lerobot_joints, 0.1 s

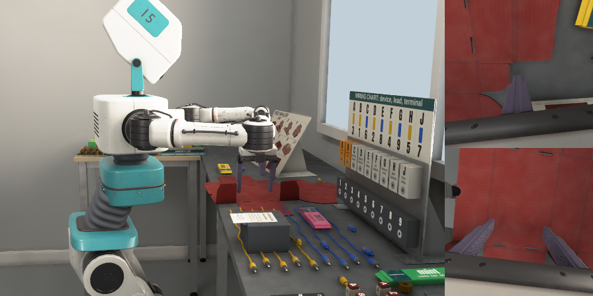R joints 89 31 -88 97 -88 78 -13, 475 -55 39, 4 23 -97, 98 -18 0, 106. L joints 86 19 -81 50 -101 92 -150, 630 198 32, 5 3 -100, 1 100 3, 0. Torso joints 312. Base. Camera -187 -1462 444, 35 92 -16, 94 -35 1
{"right_j1.pos": 88.7, "right_j2.pos": 30.7, "right_j3.pos": -87.7, "right_j4.pos": 97.3, "right_j5.pos": -87.7, "right_j6.pos": 78.4, "right_j7.pos": -13.5, "right_grip.pos": 83, "left_j1.pos": 86.4, "left_j2.pos": 19.5, "left_j3.pos": -80.5, "left_j4.pos": 50.4, "left_j5.pos": -100.8, "left_j6.pos": 92.4, "left_j7.pos": -150.3, "left_grip.pos": 0, "t1.pos": 311.7, "forward.pos": 0.0, "left.pos": 0.0, "turn_left.pos": 0.0}

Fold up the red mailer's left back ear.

{"right_j1.pos": 86.0, "right_j2.pos": 29.9, "right_j3.pos": -89.1, "right_j4.pos": 96.2, "right_j5.pos": -90.1, "right_j6.pos": 76.0, "right_j7.pos": -14.5, "right_grip.pos": 83, "left_j1.pos": 85.2, "left_j2.pos": 18.4, "left_j3.pos": -81.1, "left_j4.pos": 48.3, "left_j5.pos": -100.6, "left_j6.pos": 92.6, "left_j7.pos": -150.8, "left_grip.pos": 0, "t1.pos": 311.7, "forward.pos": 0.0, "left.pos": 0.0, "turn_left.pos": 0.0}
